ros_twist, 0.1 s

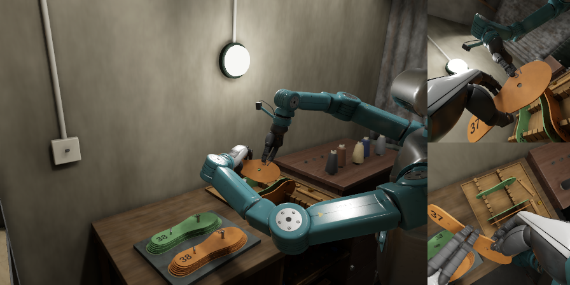R 541 84 236, 7 69 -72, 13 -72 -68, 0, tips 15 40 124, 23 54 126, 6 55 125. L 597 128 214, 15 -70 -70, -3 70 -71, 56, tips 15 -10 124, 23 -83 125, 7 -78 125. Base. Camera 115 996 614, 55 -78 -30, -81 -58 0

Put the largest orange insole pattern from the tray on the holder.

right_twist: {linear: {x: -0.001, y: 0.000, z: 0.009}, angular: {x: 0.00, y: 0.00, z: 0.00}}
right_gripper: {position: 0.000}
right_thumb: {thumb_x: -0.015, thumb_y: -0.086, thumb_z: 0.030}
right_index: {index_x: 0.013, index_y: 0.053, index_z: 0.024}
right_middle: {middle_x: 0.007, middle_y: 0.025, middle_z: 0.015}
left_twist: {linear: {x: 0.001, y: 0.000, z: 0.011}, angular: {x: 0.00, y: 0.00, z: 0.00}}
left_gripper: {position: 0.041}
left_thumb: {thumb_x: 0.000, thumb_y: 0.000, thumb_z: 0.000}
left_index: {index_x: 0.000, index_y: 0.000, index_z: 0.000}
left_middle: {middle_x: 0.000, middle_y: 0.000, middle_z: 0.000}
cmd_vel: {linear: {x: 0.000, y: 0.000}, angular: {z: 0.00}}
